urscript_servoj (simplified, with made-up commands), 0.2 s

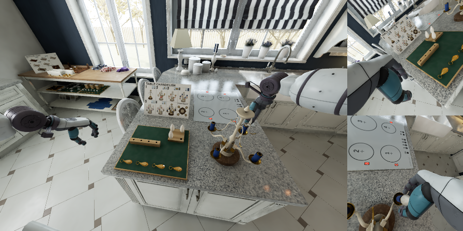R joints 111 49 -111 88 86 -74 74, 739 -312 223, -35 24 -91, 74 -52 -43, 42, tips 22 27 153, 30 89 154, 6 90 154. L joints 104 109 -106 122 84 -44 -2, 427 559 198, 0 0 -100, -97 26 0, 40, tips 22 -28 153, 30 -89 155, 6 -88 155. Torso joints 555. Base. Head 13 40. Camera 129 19 696, 75 17 -64, 22 -98 0
right: servoj([1.9302, 0.8512, -1.9455, 1.5286, 1.4990, -1.2931, 1.2981])
right: rq_move(165)
right: set_thumb([0.022, 0.027, 0.153])
right: set_index([0.030, 0.089, 0.154])
right: set_middle([0.006, 0.090, 0.154])
left: servoj([1.8086, 1.9068, -1.8463, 2.1264, 1.4609, -0.7595, -0.0431])
left: rq_move(169)
left: set_thumb([0.022, -0.028, 0.153])
left: set_index([0.030, -0.089, 0.155])
left: set_middle([0.006, -0.088, 0.155])
set_torso([0.555])
set_base([0.000, 0.000, 0.0000])
set_head([0.2194, 0.6902])

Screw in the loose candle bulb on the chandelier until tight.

right: servoj([1.9076, 0.8598, -1.9122, 1.5113, 1.5374, -1.2117, 0.7976])
right: set_index([0.030, 0.090, 0.154])
left: rq_move(168)
set_head([0.2170, 0.6897])
